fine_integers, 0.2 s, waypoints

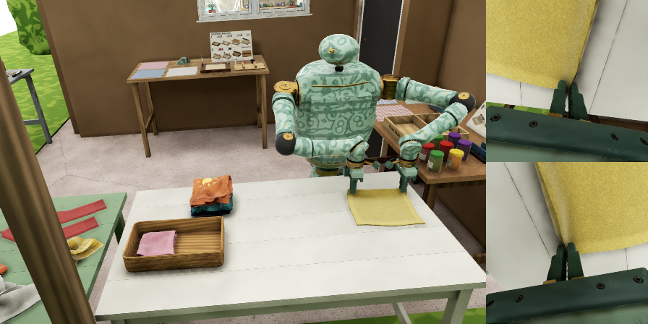R 378 3 833, 0 0 -100, 100 -10 0, 5. L 396 215 831, 1 1 -100, -100 8 -1, 7. Base. Camera 1695 -518 1736, -88 4 -48, 7 100 -5
37759,298,83348,-23274,-21064,-14,458,39579,21541,83131,-21215,23041,-6,663,0,0,0

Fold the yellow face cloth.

38626,250,85003,-23272,-21067,-5,0,40464,21394,84782,-21215,23042,-5,780,-5,-1,-1
